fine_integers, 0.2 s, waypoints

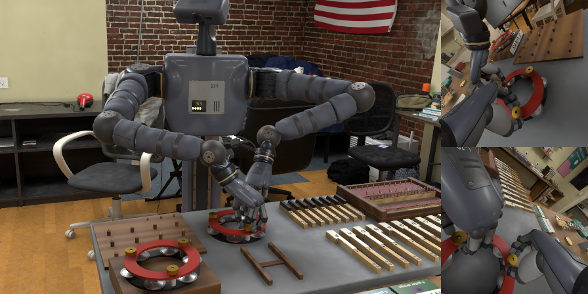R 532 94 47, 0 -1 -100, 38 93 -1, 22, tips 15 28 124, 24 64 125, 6 65 125, -10 43 56, -22 42 51. L 414 119 48, 0 0 -100, -90 44 0, 22, tips 15 -28 124, 23 -65 125, 6 -65 126, -10 -43 56, -22 -41 51. Base. Camera 1655 -98 584, -96 9 -27, 9 100 3
53238,9444,4716,6031,30816,-119,2197,1509,2761,12443,2385,6414,12472,635,6502,12501,-990,4259,5588,-2181,4173,5078,41365,11907,4784,16538,-26677,3,2180,1505,-2809,12446,2344,-6523,12507,558,-6456,12576,-1012,-4270,5583,-2178,-4143,5094,0,0,0

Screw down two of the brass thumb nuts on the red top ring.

53263,9462,4685,1273,31365,-116,2700,1504,2524,12445,2385,6614,12472,631,6812,12500,-1032,4265,5590,-2126,4134,5112,41469,11867,4769,20299,-23939,9,2816,1500,-2480,12448,2349,-6842,12509,558,-6778,12584,-1060,-4227,5607,-2124,-4094,5124,-4,-5,0
